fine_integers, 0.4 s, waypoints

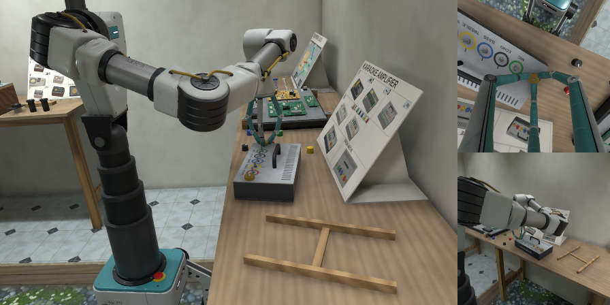R 485 30 69, 0 0 -100, 10 99 -1, 19, tips 0 -16 198, 14 8 199, -13 8 199. Base. Camera 549 -999 471, -16 91 -38, 99 13 -9
48492,3039,6940,-1636,-31350,79,1874,0,-1567,19808,1407,836,19876,-1302,801,19881,0,0,0

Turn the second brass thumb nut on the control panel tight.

48399,3055,7559,3412,-31198,66,2096,0,-1667,19808,1556,870,19860,-1456,841,19868,-4,-9,1
